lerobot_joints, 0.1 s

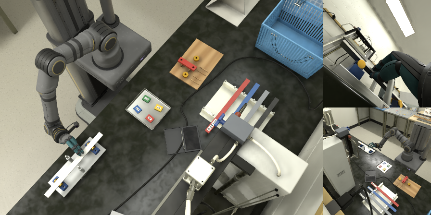R joints 95 60 13 96 106 104 -155, 301 -416 20, 99 -12 -12, 12 -3 99, 2, tips 13 29 105, 18 42 105, 4 45 105. Torso joints 519. Base. Camera 726 -457 1222, -23 29 -93, 79 61 0
{"j1.pos": 94.8, "j2.pos": 59.5, "j3.pos": 12.8, "j4.pos": 96.0, "j5.pos": 106.0, "j6.pos": 103.7, "j7.pos": -155.3, "grip.pos": 3, "thumb_x.pos": 12.9, "thumb_y.pos": 28.8, "thumb_z.pos": 104.8, "index_x.pos": 17.9, "index_y.pos": 42.4, "index_z.pos": 105.5, "middle_x.pos": 3.8, "middle_y.pos": 44.7, "middle_z.pos": 104.7, "t1.pos": 519.3, "forward.pos": 0.0, "left.pos": 0.0, "turn_left.pos": 0.0}

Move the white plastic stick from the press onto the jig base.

{"j1.pos": 94.8, "j2.pos": 59.3, "j3.pos": 12.8, "j4.pos": 96.6, "j5.pos": 106.3, "j6.pos": 103.7, "j7.pos": -155.8, "grip.pos": 3, "thumb_x.pos": 12.9, "thumb_y.pos": 27.8, "thumb_z.pos": 104.8, "index_x.pos": 17.8, "index_y.pos": 44.0, "index_z.pos": 106.0, "middle_x.pos": 3.8, "middle_y.pos": 46.2, "middle_z.pos": 104.7, "t1.pos": 519.3, "forward.pos": 0.0, "left.pos": 0.0, "turn_left.pos": 0.0}
